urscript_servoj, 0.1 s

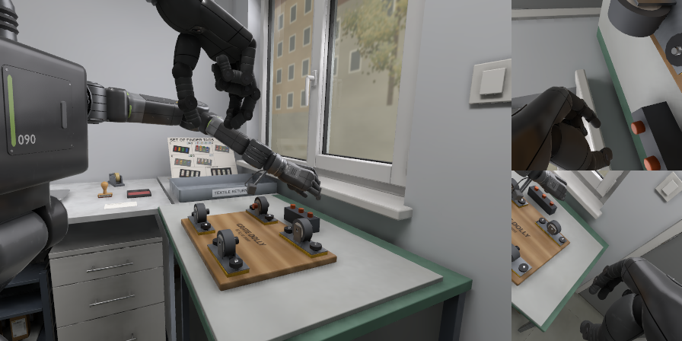R joints -23 132 43 121 112 -43 24, 416 -158 347, 0 0 -100, 82 58 0, 37, tips 15 21 124, 24 72 125, 6 73 125, -10 40 66, -22 39 59. L joints 91 50 -111 91 18 -42 26, 648 327 127, 52 58 -62, -74 67 0, 18, tips 15 -24 124, 15 -70 125, 6 -43 75, -10 -41 66, -21 -39 60. Torso joints 274. Base. Camera 466 -503 335, 1 99 -15, 100 0 2
servoj([-0.4028, 2.3119, 0.7445, 2.1085, 1.9522, -0.7551, 0.4205]) # right
rq_move(157) # right
set_thumb([0.015, 0.021, 0.124]) # right
set_index([0.024, 0.072, 0.125]) # right
set_middle([0.006, 0.073, 0.125]) # right
set_ring([-0.010, 0.040, 0.066]) # right
set_little([-0.022, 0.039, 0.059]) # right
servoj([1.5868, 0.8688, -1.9306, 1.5868, 0.3179, -0.7288, 0.4562]) # left
rq_move(208) # left
set_thumb([0.015, -0.024, 0.124]) # left
set_index([0.015, -0.070, 0.125]) # left
set_middle([0.006, -0.043, 0.075]) # left
set_ring([-0.010, -0.041, 0.066]) # left
set_little([-0.021, -0.039, 0.060]) # left
set_torso([0.274])
set_base([0.000, 0.000, 0.0000])

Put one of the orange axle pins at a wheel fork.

servoj([-0.4036, 2.3124, 0.7443, 2.1083, 1.9520, -0.7547, 0.4205]) # right
set_thumb([0.014, 0.021, 0.124]) # right
set_index([0.024, 0.072, 0.126]) # right
set_middle([0.006, 0.072, 0.125]) # right
set_little([-0.021, 0.039, 0.059]) # right
servoj([1.5581, 0.8634, -1.9223, 1.5734, 0.2897, -0.7233, 0.4739]) # left
set_index([0.014, -0.070, 0.126]) # left
set_middle([0.006, -0.043, 0.074]) # left
set_ring([-0.010, -0.040, 0.066]) # left
set_base([0.000, 0.000, -0.0003])
